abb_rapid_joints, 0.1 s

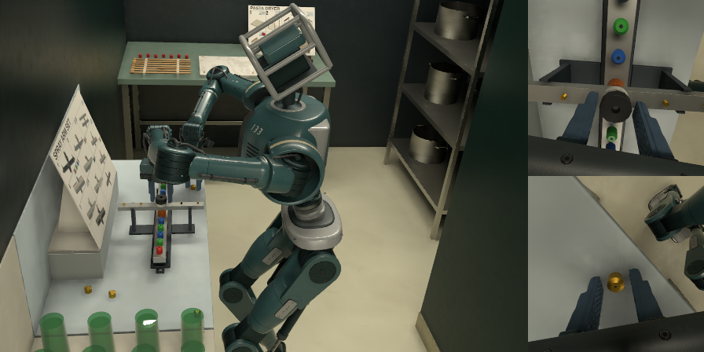R joints 84 66 -108 136 71 -76 12, 294 -234 15, 0 0 -100, -87 49 0, 31. L joints 105 17 -105 104 102 -76 166, 392 11 121, 0 0 -100, -99 15 0, 41. Torso joints 370. Base. Camera 311 1460 1043, -13 -86 -50, -99 12 6
T_ROB_R: MoveAbsJ [84.1,65.9,-108.4,136.1,71.0,-75.7,12.2], vmax, fine, tool0;
T_ROB_R: g_MoveTo 31.4;
T_ROB_L: MoveAbsJ [105.0,16.6,-105.5,104.4,101.6,-76.1,165.8], vmax, fine, tool0;
T_ROB_L: g_MoveTo 40.7;
Set_torso [369.8];
Set_base [0.0,0.0,0.0];

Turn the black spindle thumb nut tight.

T_ROB_L: MoveAbsJ [104.9,16.6,-105.3,104.3,101.5,-76.3,163.9], vmax, fine, tool0;
T_ROB_L: g_MoveTo 26.7;
Set_base [-0.2,0.0,0.0];
